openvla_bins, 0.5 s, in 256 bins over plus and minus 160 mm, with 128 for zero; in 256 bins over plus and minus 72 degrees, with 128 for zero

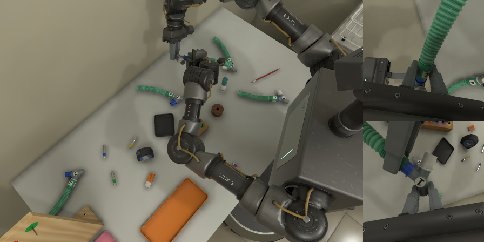R -30 -276 1081, -4 80 60, -56 48 -68, 19. L 39 -265 1076, -28 -45 85, -6 89 46, 25. Base. Camera 1076, -1 -41 -91

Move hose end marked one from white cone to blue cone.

128 128 128 128 128 128 0 113 127 128 146 128 129 0 128 128 128
